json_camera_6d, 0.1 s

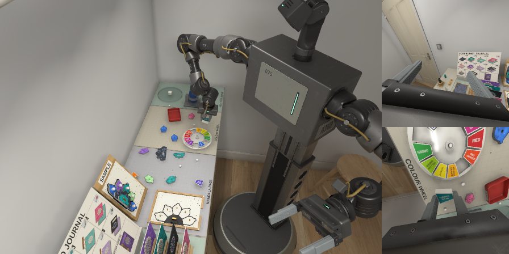R 88 -48 1663, -8 55 83, -99 -14 0, 36. L 221 243 631, -92 36 -17, -27 -27 92, 110. Base. Camera 1199, 0 -73 -69
{"right": {"position": [0.088, -0.048, 1.663], "rotation": [-0.119, 0.820, -0.560, -0.990, -0.142, 0.002], "gripper": 0.036}, "left": {"position": [0.221, 0.243, 0.631], "rotation": [-0.285, -0.893, -0.347, -0.272, -0.272, 0.923], "gripper": 0.110}, "base": [0.000, 0.000, 0.000]}

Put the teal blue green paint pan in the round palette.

{"right": {"position": [0.087, -0.012, 1.625], "rotation": [-0.341, 0.754, -0.561, -0.940, -0.287, 0.186], "gripper": 0.028}, "left": {"position": [0.220, 0.243, 0.631], "rotation": [-0.286, -0.893, -0.347, -0.271, -0.272, 0.923], "gripper": 0.110}, "base": [0.000, 0.000, 0.000]}
